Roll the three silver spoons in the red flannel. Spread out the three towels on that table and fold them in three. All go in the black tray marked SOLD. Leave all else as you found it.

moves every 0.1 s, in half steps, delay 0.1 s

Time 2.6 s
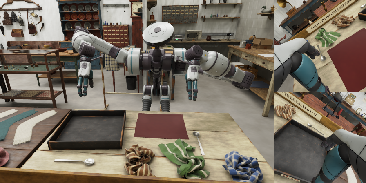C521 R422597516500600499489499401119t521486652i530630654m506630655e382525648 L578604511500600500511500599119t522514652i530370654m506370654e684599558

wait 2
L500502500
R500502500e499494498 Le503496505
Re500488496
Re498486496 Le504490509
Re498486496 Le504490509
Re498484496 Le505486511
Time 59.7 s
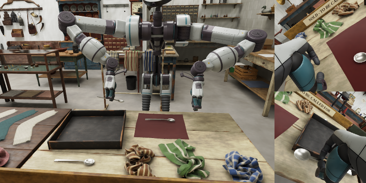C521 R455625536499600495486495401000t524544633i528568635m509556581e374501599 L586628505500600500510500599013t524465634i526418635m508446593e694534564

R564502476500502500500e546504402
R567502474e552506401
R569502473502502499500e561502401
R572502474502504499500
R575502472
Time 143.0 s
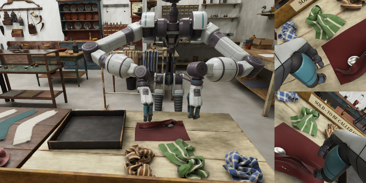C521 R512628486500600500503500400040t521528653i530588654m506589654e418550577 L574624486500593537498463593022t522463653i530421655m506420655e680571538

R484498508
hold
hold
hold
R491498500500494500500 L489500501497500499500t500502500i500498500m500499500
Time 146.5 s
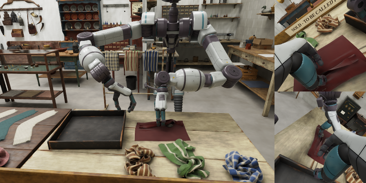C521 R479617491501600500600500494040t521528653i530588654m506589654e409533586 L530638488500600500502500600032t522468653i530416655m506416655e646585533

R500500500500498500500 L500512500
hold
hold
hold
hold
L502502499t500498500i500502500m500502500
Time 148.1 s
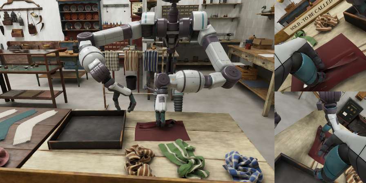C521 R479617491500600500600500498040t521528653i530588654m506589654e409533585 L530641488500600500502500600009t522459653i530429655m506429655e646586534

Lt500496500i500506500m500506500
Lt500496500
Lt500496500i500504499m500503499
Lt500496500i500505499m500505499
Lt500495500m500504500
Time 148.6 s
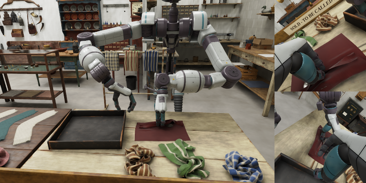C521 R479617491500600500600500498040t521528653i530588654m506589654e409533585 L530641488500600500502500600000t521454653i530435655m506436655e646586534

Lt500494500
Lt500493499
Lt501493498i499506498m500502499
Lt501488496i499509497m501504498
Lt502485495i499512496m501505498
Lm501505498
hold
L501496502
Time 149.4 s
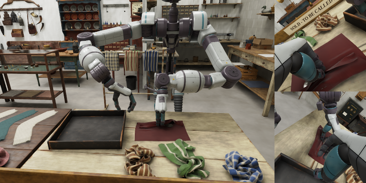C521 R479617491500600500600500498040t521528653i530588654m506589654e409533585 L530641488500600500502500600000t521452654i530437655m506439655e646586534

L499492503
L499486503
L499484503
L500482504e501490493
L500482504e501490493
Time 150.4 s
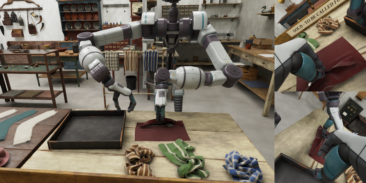C521 R479617491500600500600500498040t521528653i530588654m506589654e409533585 L530633491500600500502500600000t521452654i530437655m506440655e646584532

L500482527
L501482529
L500484527
L501488524e501498497
L501490520e500496496
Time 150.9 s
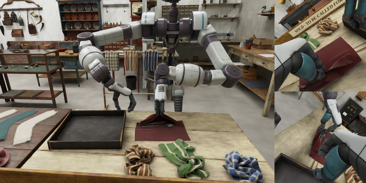C521 R479617491500600500600500498040t521528653i530588654m506589654e409533585 L530629497500600500502500600000t521452654i530437655m506440655e646585533

L501494511
L499498503
hold
hold
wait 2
L500500509
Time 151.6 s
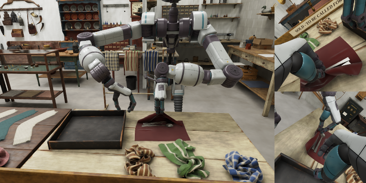C521 R479617491500600500600500498040t521528653i530588654m506589654e409533585 L530628500500600500502500600000t521452654i530437655m506439655e646584532

L500500518
L500502527
L500502531
L501502533
L501502533
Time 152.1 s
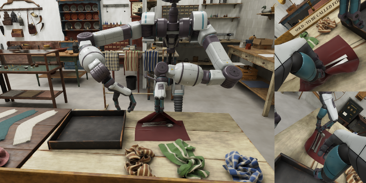C521 R479617491500600500600500498040t521528653i530588654m506589654e409533585 L530628505500600500502500600000t521452654i530437655m506439655e646586533

L501502530e500504504
L501504529e499502503
L500504527
L500510527497500499500
L501514524493500499500
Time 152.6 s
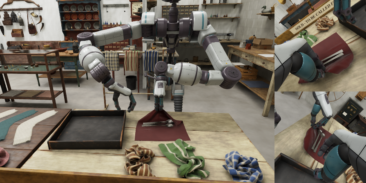C521 R479617491500600500600500498040t521528653i530588654m506589654e409533585 L531628513500600500502500600000t521452654i530437655m506439655e646588535

L499518525493500499500
L499520525491500500500
L501522524491500500500
L502524521491500500500
L501522520491500500500e499508507
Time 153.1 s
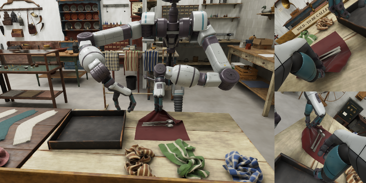C521 R479617491500600500600500498040t521528653i530588654m506589654e409533585 L531633519500600492502508600000t521452654i530437655m506439655e646592538

L500516518491500500500m500504497
L500512513494500501500
hold
hold
L500500500
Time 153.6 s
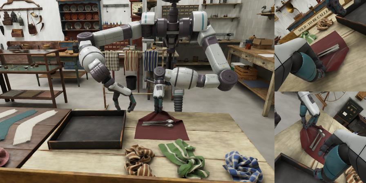C521 R479617491500600500600500498040t521528653i530588654m506589654e409533585 L531637523500599486502514599000t521452654i530437655m506439655e646594540

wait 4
Rt500499501i500502501m500499500
Rt500490502i498512503m500490495
Rt500476502i496523502m502471472
Rt500465499i493534498m502469454
Rt501472498i494530496m500480453
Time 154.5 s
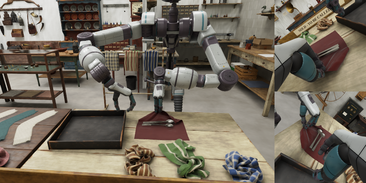C521 R479617491500600500600500498049t521518655i528600657m508576646e409533585 L531637523500599486502514599000t521451654i530437655m506439655e646594540

Rt500480496i498521496m499491469
Ri497507498m501500486
Rt500495499m501498492
Rm501500495
hold
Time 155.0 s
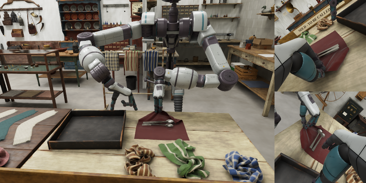C521 R479617491500600500600500498084t521487652i522628653m508555596e409533585 L531637523500599486502514599000t521451654i530437655m506439655e646594540

R505500497500496500500t500509502i500497501 L500500500498500501500
R513502496500490500500t500513502i500493502 L501502502495500504500
R522504491500484500500t500515501i500490501 L504502503495498509500
R528504489500480500500t500511500i500489501 L505502502496498511500
R531504487500478500500t500509500i500490500 L503502501495498513500
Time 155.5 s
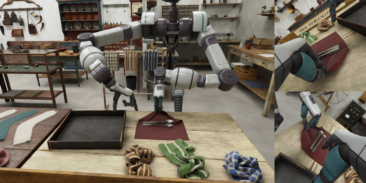C521 R481618491500600500600500503073t522496654i522624655m508555593e411534582 L531638523497599484501516599000t521451654i530437655m506439655e647595541

R533504486501476502500t500509500i500490500e527504456 L503502501494498514500
R536504487501474502500t500505500i500489500e532502451 L504502503492498515500
R539504483500472500500t500503499i500491498e534506450 L504504503493498517500
R540506485500470500500t500503500i500496500e538510450 L504504503493498517500
R542508486500470500500t500503499i500498498e540510449 L504504503493498517500
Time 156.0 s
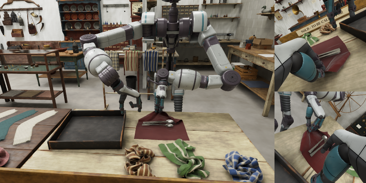C521 R491619486500600500596500528050t522509653i522605655m508555593e419536570 L531638523484596478496521598000t520451654i530437655m506439655e654597545

R543502484500470500500t500502500i500497499m500500499 L503500501491498518500
R542510486501468502500t499500500i500499499 L504506505491498518500e525506519
R542508486500468500500t500501500 L505504502491498518500
R542504486500470500500t497501499 L505502502493498517500
R539508490500470500500 L502504504493498517500
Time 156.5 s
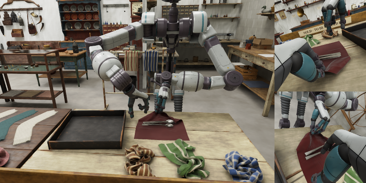C521 R502621482500600500584500555047t521512653i522602653m508555593e430539557 L531639524469590471490528596000t521451654i530437655m506439655e660598550

R539508492500470500500t498500499 L502504504492498515500
R538508495500472500500 L504504503494498514500
R538510497501470502500e542498464 L504504503495498513500e514502511
R540512500501468502500 L503502501494498512500
R543510501500466500500 L502502499495498509500
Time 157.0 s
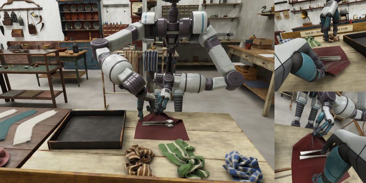C521 R512623480500600500565500576046t519512652i522603653m508555592e442541546 L532639524458584465484531594000t520451654i530437655m506439655e665600555

R541512502500466500500 L501504502496498506500
R542514504498464501500 L501500502497500504500
R543514506498464501500e548502470
R541514507500468500500e547500473
R536516505501470502500e544502476
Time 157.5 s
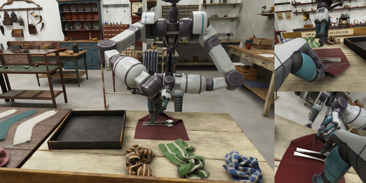C521 R524627481500600500536500593046t519512652i522603653m508555592e455543538 L532639524454580462482533593000t520451654i530437655m506439655e667601557

R532518507501474502500
R529516506500480500500
R521512503500486500500
R517514503500492500500
R512516503
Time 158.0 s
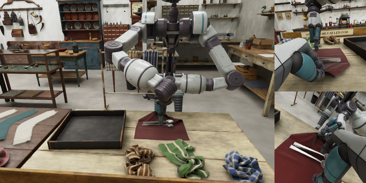C521 R532631482500600500515500599046t519512652i522603653m508555592e464544533 L532639524454580462482533593000t520451654i530437655m506439655e667601557

R510514502
R507516501
R505516502
R505514502
R505512502
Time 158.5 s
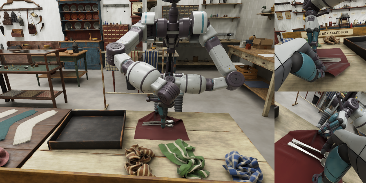C521 R535635483500600500514500599046t519512652i522603653m508555592e467547532 L532639524454580462482533593000t520451654i530437655m506439655e667601557

R503510501
R503508501
hold
hold
hold
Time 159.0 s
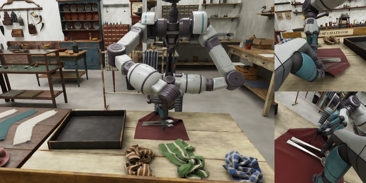C521 R536638483500600500514500599046t519512652i522603653m508555592e468548532 L532639524454580462482533593000t520451654i530437655m506439655e667601557

R500504500
R500508500
R498512501e504498498
R497512499
R499512498
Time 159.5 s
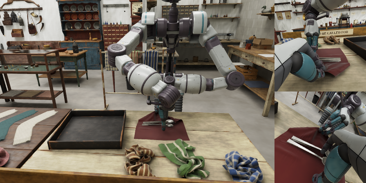C521 R536639483500600500514500599046t519512652i522603653m508555592e468549532 L532639524454580462482533593000t520451654i530437655m506439655e667601557

R501516502
R501514502
R500512500
R500508500
R500506500
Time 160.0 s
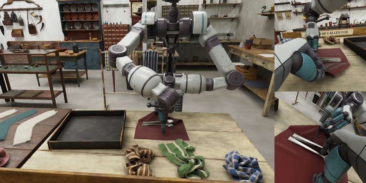C521 R536643483500600500514500599046t519512652i522603653m508555592e469550532 L532639524454580462482533593000t520451654i530437655m506439654e667601557

hold
hold
R499500498
R499500494
R498500492
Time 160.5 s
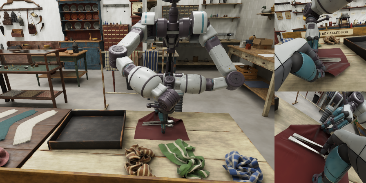C521 R536643483500600500514500599046t519512652i522603653m508555592e470551532 L532639524454580462482533593000t520451654i530437655m506439654e667601557

R498500492
R499500489
R498500487
R497500486
R498500487
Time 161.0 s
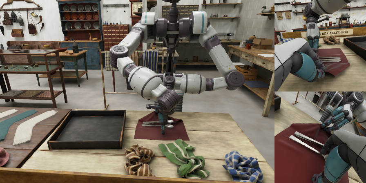C521 R535643480500600500514500599046t519512652i522603653m508555592e472551532 L532639524454580462482533593000t520451654i530437655m506439654e667601557

R500500487
R499500485
R498500487
R497502488
R497500490
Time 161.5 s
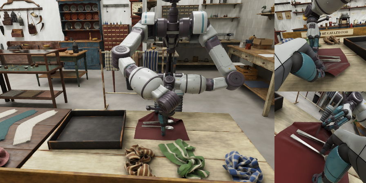C521 R535643476500600500514500599046t519512652i522603653m508555592e474551531 L532639524454580462482533593000t520451654i530437655m506439654e667601557

R499500494
R500500496
hold
hold
hold
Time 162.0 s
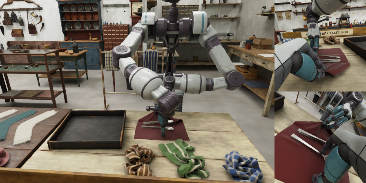C521 R534643475500600500514500599046t519512652i522603653m508555592e476551530 L532639524454580462482533593000t520451654i530437655m506439655e667601557

R500498504t503502497i500497494
R499498507t503506490i501494488
R497498508t504509484i502491484
R498496510t503509485i503491488
R497496512t502509490i502491493e487492502
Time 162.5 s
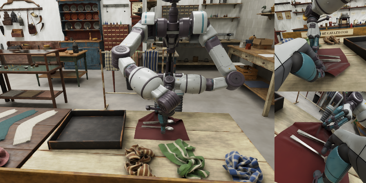C521 R534643476500600500514500599033t523521640i524594639m508555592e474551531 L532639524454580462482533593000t520451654i530437655m506439655e667601557

R497496512t501510496i502490498
R499498512t500510498i501494499
R500498509i501495500
R499500507t500504500i500497500
R499500507t500499500
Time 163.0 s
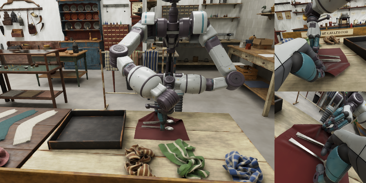C521 R534642479500600500514500599015t524534633i526583635m508555592e471550532 L532639524454580462482533593000t520451654i530437655m506439654e667601557

R500504509t500499500
R497504508t500499500
R497506508t500501499i500497499
R498504505t500501500i500499500
R501506506
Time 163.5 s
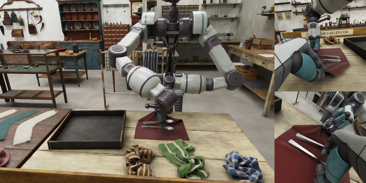C521 R533643481500600500514500599014t524533633i526581635m508555592e469550533 L532639524454580462482533593000t520451654i530437655m506439655e667601557

R501506506t500503500i500498500m500500499
R498506505t500500501i500501500m500500501
R497502504t500501500m500500501
R499502503
hold
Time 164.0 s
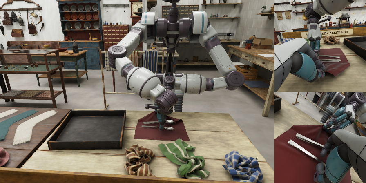C521 R533644482500600500514500599012t524535633i526580635m508555593e469551533 L532639524454580462482533593000t520451654i530437655m506439655e667601557

hold
R500500500
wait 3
R501502502500506500500
R503504505500510500500
R502506508500510500500
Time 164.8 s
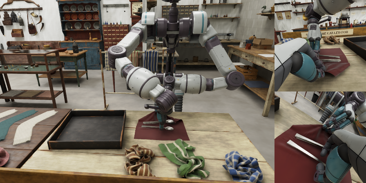C521 R533645483500600500517500599012t524535633i526581635m508555593e468552533 L532639524454580462482533593000t520451654i530437655m506439655e667601557

R501506506500510500500
R499506503
R501506502
R500508500
R500508500
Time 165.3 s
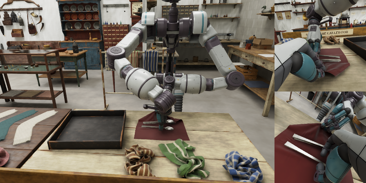C521 R534646484500600500522500597012t524535633i526581635m508555593e467553535 L532639524454580462482533593000t520451654i530437655m506439655e667601557

R500508500
R500506500
R500506500
R500504500e499494498
hold
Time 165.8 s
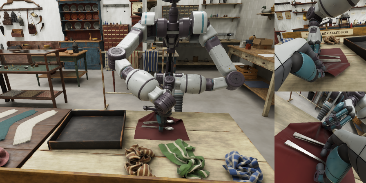C521 R534648484500600500522500598012t524535633i526581635m508555593e467554535 L532639524454580462482533593000t520451654i530437655m506439654e667601557

hold
hold
Rt500501500i500499500
Rt500504500i500495500
R499502498
Ri501495500
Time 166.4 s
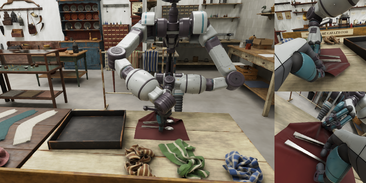C521 R534649484500600500522500598010t524536633i526580635m508555593e467553534 L532639524454580462482533593000t520451654i530437655m506439655e667601557

Rt500502500i501495500
Ri501495500
Rt500502500i500495500
Rt500503500i500495500
Rt500504500i500495500
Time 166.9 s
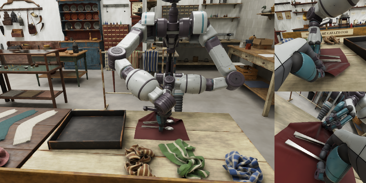C521 R534649484500600500522500598003t524540633i527573635m508555593e468553534 L532639524454580462482533593000t520451654i530437655m506439655e667601557

Rt500504500i501495500
Rt500501500i500498500
Rt500502499i500498499m500500499
Rt500504498i500496498m500499496
Ri501496498
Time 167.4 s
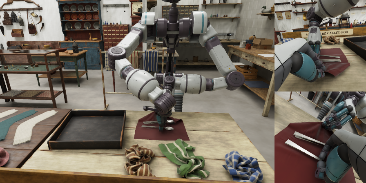C521 R534649484500600500522500598000t524543634i527568636m508555593e468553534 L532639524454580462482533593000t520451654i530437655m505439655e667601557

Rm500500496
Rm500500496
Rm500500496
Rm500500496
hold
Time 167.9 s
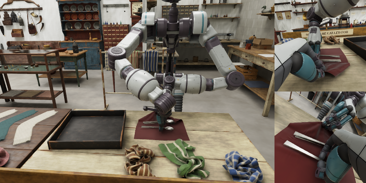C521 R534649484500600500522500597000t524544633i528567635m508554587e468553534 L532639524454580462482533593000t520451654i530437655m505439655e667601557

Rm500500496
hold
hold
Rm500501499
hold
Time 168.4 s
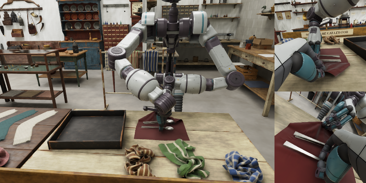C521 R534649484500600500522500597000t524544633i528567635m508554582e468553534 L532639524454580462482533593000t520451654i530437655m505439655e667601557

hold
hold
hold
hold
hold
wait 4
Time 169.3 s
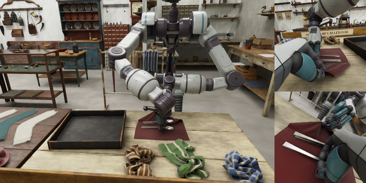C521 R534649484500600500522500598000t524544633i528567635m508555581e468553534 L532639524454580462482533593000t520451654i530437655m505439655e667601557

hold
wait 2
R502494499
R502488499
R499484498
R499484498
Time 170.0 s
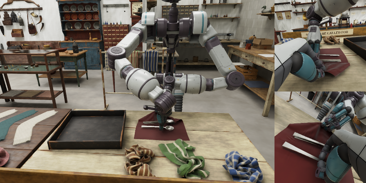C521 R534647484500600500522500598000t524544633i528567635m508555581e467553534 L532639524454580462482533593000t520451654i530437655m505439655e667601557

R499484498
R499484498
R499484498
R502484499
R502484499
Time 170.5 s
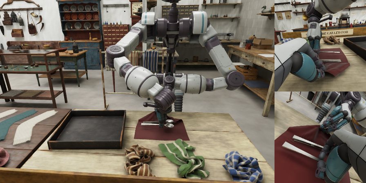C521 R534643483500600500522500597000t524544633i528567635m508555581e466551534 L532639524454580462482533593000t520451654i530437655m505439655e667601557

R499484498
R499486498
R500486500
hold
hold
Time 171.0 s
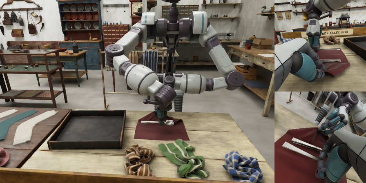C521 R534639483500600500522500598000t524544633i528567635m508555581e465549534 L532639524454580462482533593000t520451654i530437655m505439655e667601557

hold
hold
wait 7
R497494495500512500500e492492502
R493488490500522500500
R491486486500526500500
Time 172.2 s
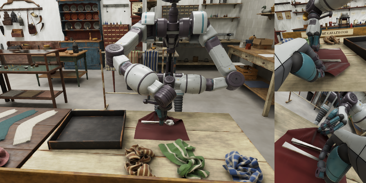C521 R534638483500600500525500597000t524544633i528567635m508555581e464549534 L532639524454580462482533593000t520451654i530437655m505439655e667601557

R491488486500526500500
R492490488500526500500
R491490491500526500500
R492492493500528500500
R493494495499528498500e473496513
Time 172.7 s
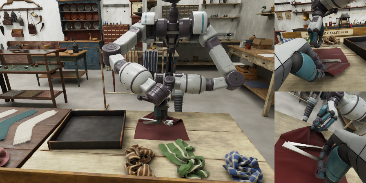C521 R531635479499600500548500588000t524544633i528567635m508555581e459548537 L532639524454580462482533593000t520451654i530437655m505439655e667601557

R496496495499528498500
R493496495500528500500
R494498496500528500500
R494498496499530498500
R494496496499530498500
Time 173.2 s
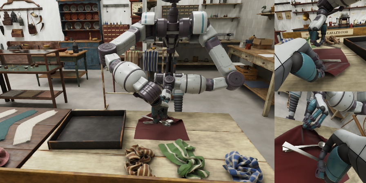C521 R530634478499600500570500572000t524544633i528567635m508555581e453548541 L532639524454580462482533593000t520451654i530437655m505439655e667601557

R494496496500530500500e473494518
R495496498500530500500
R495496498500528500500
R495500498500530500500
R496498497499530498500
